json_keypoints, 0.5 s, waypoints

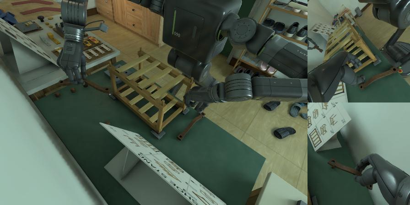R 554 -121 225, 0 0 -100, 80 60 0, 12, tips 15 33 125, 23 60 125, 6 60 125, -10 42 56, -22 41 51. L 267 232 138, -1 -1 -100, 0 100 -1, 29, tips 15 -25 124, 24 -69 126, 6 -69 125, -10 -40 66, -22 -39 60. Base. Camera 712 376 635, -51 -42 -75, -69 72 7
{"right": {"points": [554.0, -120.6, 345.0, 541.2, -130.2, 225.0, 566.7, -111.0, 225.0], "thumb": [15.2, 32.8, 124.7], "index": [23.3, 59.9, 125.4], "middle": [5.7, 59.5, 125.1], "ring": [-9.9, 42.3, 56.2], "little": [-21.6, 41.2, 50.8]}, "left": {"points": [268.0, 232.6, 258.3, 266.7, 256.5, 138.2, 266.7, 207.4, 138.4], "thumb": [15.0, -24.6, 124.4], "index": [23.5, -68.7, 125.7], "middle": [6.5, -68.8, 125.3], "ring": [-9.7, -40.3, 66.4], "little": [-21.5, -38.7, 59.7]}, "base": [0.0, 0.0, 0.000]}

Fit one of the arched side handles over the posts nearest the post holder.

{"right": {"points": [457.7, -136.2, 400.6, 451.9, -145.0, 280.6, 462.0, -127.8, 280.5], "thumb": [16.3, 41.2, 122.1], "index": [22.9, 55.8, 124.2], "middle": [6.0, 55.8, 123.7], "ring": [-10.2, 41.6, 56.6], "little": [-20.8, 40.2, 51.4]}, "left": {"points": [256.0, 253.0, 199.2, 255.8, 277.7, 79.2, 255.6, 228.3, 79.2], "thumb": [15.1, -24.2, 124.4], "index": [23.5, -69.6, 125.3], "middle": [6.5, -69.3, 125.0], "ring": [-10.2, -40.3, 66.2], "little": [-21.2, -39.1, 59.4]}, "base": [0.1, -0.3, 0.001]}
